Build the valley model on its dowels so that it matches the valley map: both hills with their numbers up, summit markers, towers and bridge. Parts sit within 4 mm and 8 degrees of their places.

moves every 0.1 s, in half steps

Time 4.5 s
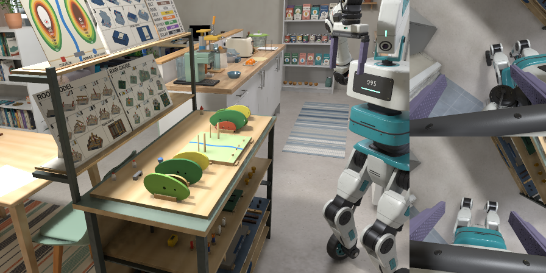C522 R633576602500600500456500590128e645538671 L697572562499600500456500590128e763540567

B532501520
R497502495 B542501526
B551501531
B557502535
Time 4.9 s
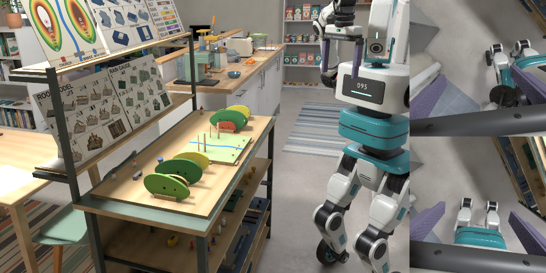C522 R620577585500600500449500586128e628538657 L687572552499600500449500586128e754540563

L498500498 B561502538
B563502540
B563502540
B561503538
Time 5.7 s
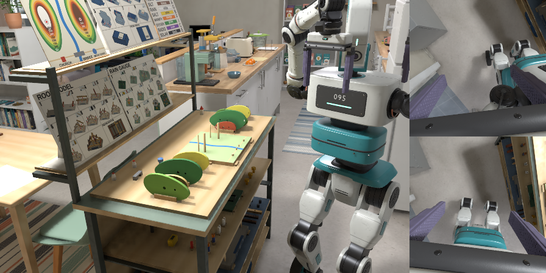C522 R594577541500600500431500573128e586538611 L667572522500600500432500573128e729541547

B523500515
B512500508
B504500500
B501500491
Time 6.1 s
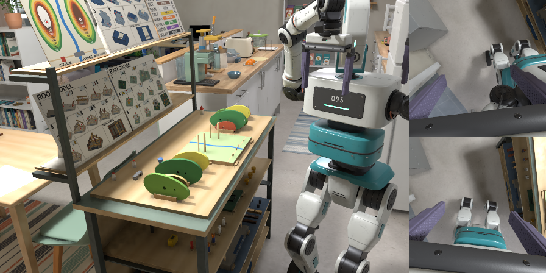C522 R592577537500600500430500572128e581538605 L665572519500600500430500572128e726540544

B503500483
B506500474
R496500499 L496500499 B508500465
B510499458
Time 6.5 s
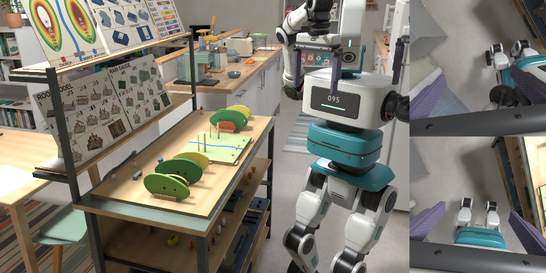C522 R584577540500600500437500578128e579538609 L655572516500600500437500578128e719540537

B512499451
L498500500 B513500444
R498502500 B514500437
B515499432
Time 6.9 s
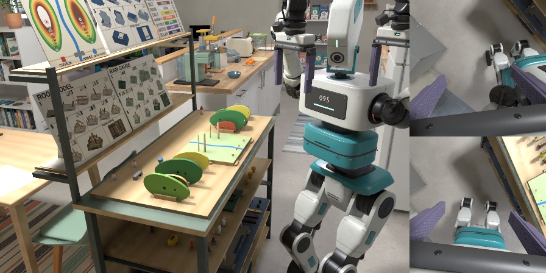C522 R567577550500600500452500588128e576538617 L633572513500600500453500588128e701540523

L498500502 B516498429
L498500502 B517499426
R500500502 B517499423
B517499421
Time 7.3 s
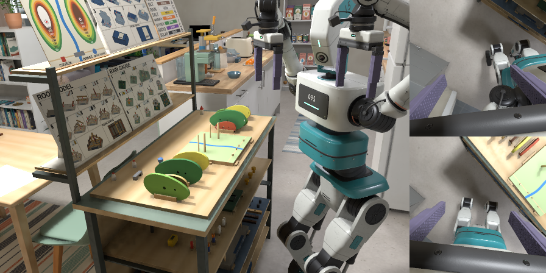C522 R549577566500600500474500597128e573538630 L604572515500600500474500597128e673540509

B517498420
B517498421
B517499423
B517499426
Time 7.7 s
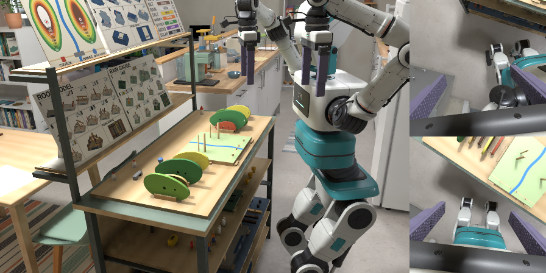C522 R535577587500600500499500600128e574538643 L576572524500600500499500600128e641540501

B516499430
B515499434
B513500439
B512500446
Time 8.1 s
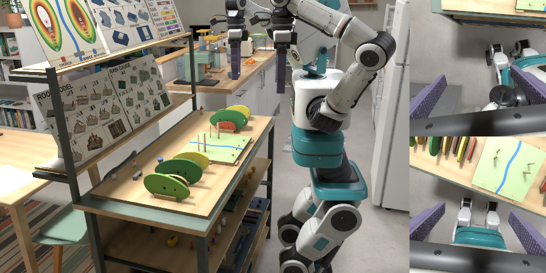C522 R528577606500600500519500598128e577538654 L555572537500600500519500598128e613540501

B510499453
B509499460
L502500500 B507500468
R500500498 B505500476
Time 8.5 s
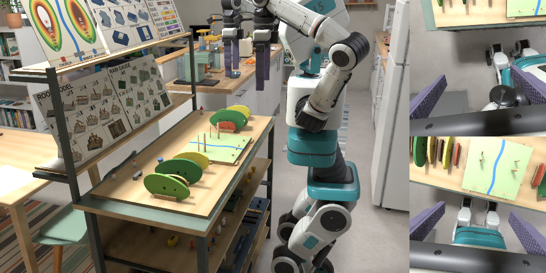C522 R525577618500600500530500595128e580538660 L544572546500600500530500595128e596540504

B503500485
R500500498 L502500498 B502500494
R500498498
L500500498
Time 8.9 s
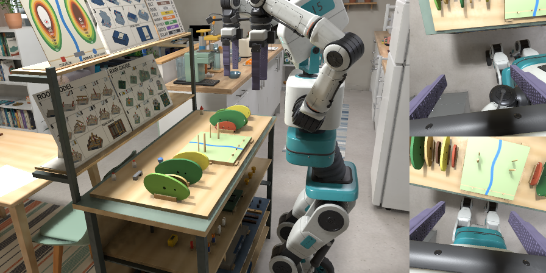C522 R525577620500600500532500595128e580538661 L542572547500600500532500595128e593540504

hold
hold
hold
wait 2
L498500498502498500500
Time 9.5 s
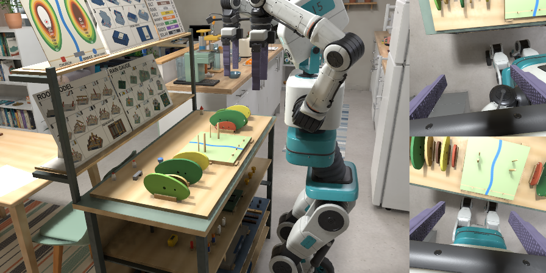C522 R525577620500600500532500595128e580538661 L543572547500600500532500595128e593541504

L495502493504496501500
L492504488508492503500
L489506484511488504500
L485508479515486505500
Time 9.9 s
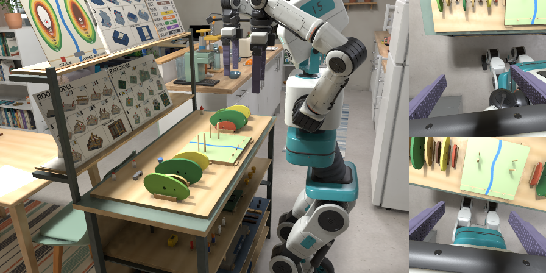C522 R525577620500600500532500595128e580538661 L540573544497600508524493597128e594543501

L482512476519484506500e500540457
L478514476521482506500e496548453
L474518475523480506500e494552452
L472522477526478505500e493558450
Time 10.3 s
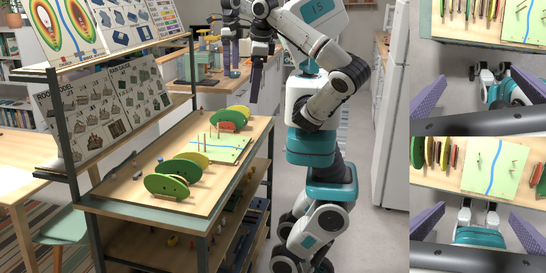C522 R525577620500600500532500595128e580539661 L535576538491597524511477597128e593554491

L467526482528478503500e485566450
L462528487530480501500e478572453
L456532496533480500500e469578458
L452532506533482498500e460580462
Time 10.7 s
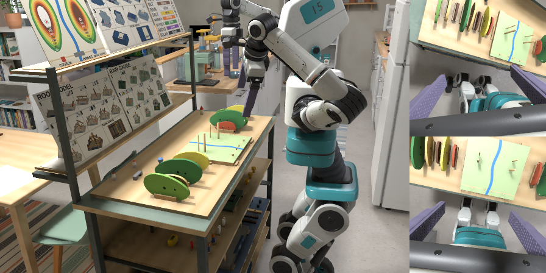C522 R525577620500600500532500595128e580538661 L526583537485588546496453588128e588570480

L452532518531484495500e448580470
L449530534530488493500e437580478
L448526550530492491500e431576488
L450522566528494491500e423570498
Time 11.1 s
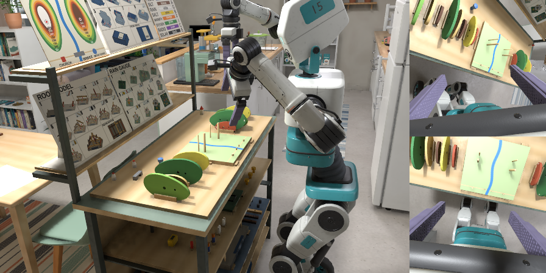C522 R525577619500600500532500595128e580538661 L515589545485575564485434574128e575588475

L455516581526496490500e411566508
L461508593522502492500
L467502604520506491500e404542536
Re500500502 L474500611516510491500e407526542
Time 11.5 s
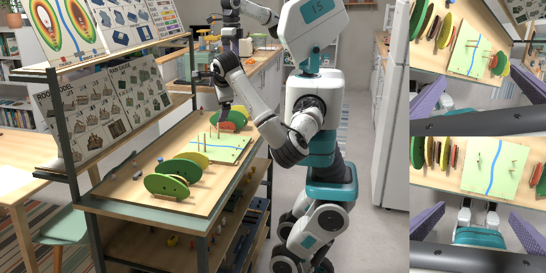C522 R525576620500600500532500595128e580538661 L506591567493564576481424562128e553601480

Re500502500 L479498616511516494500e410510551
L483502617507520497500e410502559
Re502496502 L485512615503522496500e417494566
L488520614498524500500e428488570
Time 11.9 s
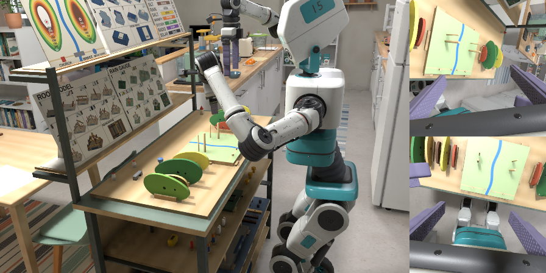C522 R525577620500600500532500595128e580538661 L503593593508562578489423563128e533602494

L490530610495526503500e434482573
Re498504498 L491538604491524503500e444476575
L494542599489522504500e452472575
L498546589488522508500e460468574
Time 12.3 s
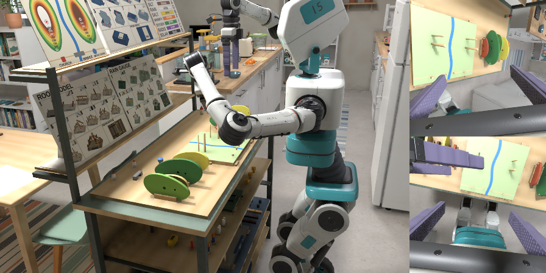C522 R525577620500600500532500595128e580539661 L502601617520569570503428570128e519596511

L500548579486520512500e470470568
L499548571486518512500e476470565
L499546561486516512500e483468560
L499542551485512514500e488470555
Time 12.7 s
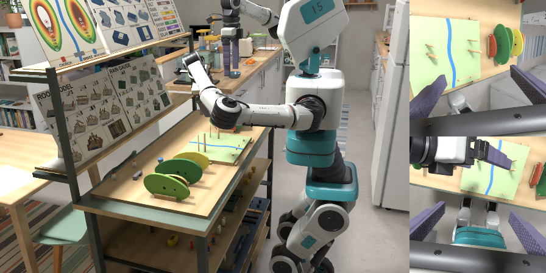C522 R525577620500600500532500595128e580538661 L502612632523578558520438576128e513589527

L498538542488510512500e491476549
L498534534488510510500e494480546
L497528526490508510500e498480536
L498522520492506509500e499484526
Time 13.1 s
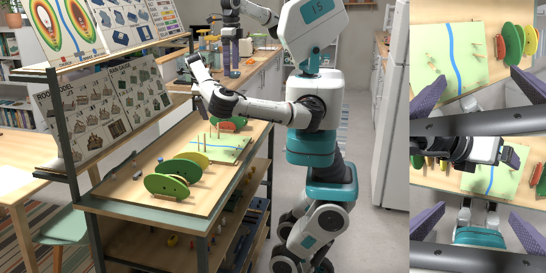C522 R525577620500600500532500595128e580538661 L502619639521585549530447579128e511584537

L498516514495504507500e501486518
L499510508495502505500
hold
hold
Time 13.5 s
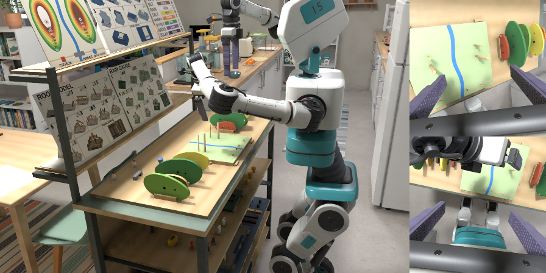C522 R525577620500600500532500595128e580538661 L502621641519587546532450580128e511582541

hold
R502510511 L497488493
R506520525502500502500e501498549 L494476487
R510534546501502504500e502502582 L493470484
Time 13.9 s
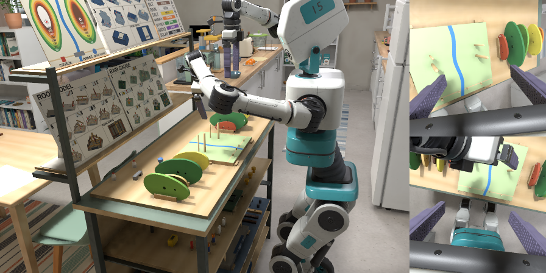C522 R526580623499600501532500595128e580538666 L501617639519587546532450580128e512581540

R513546563501502506500e516500594 L493474484
R515556574503502507500e528500594 L498496498
R516558578503502507500e535502590 L504520509
R516562582503502507500e538508584 L505530515500500500500
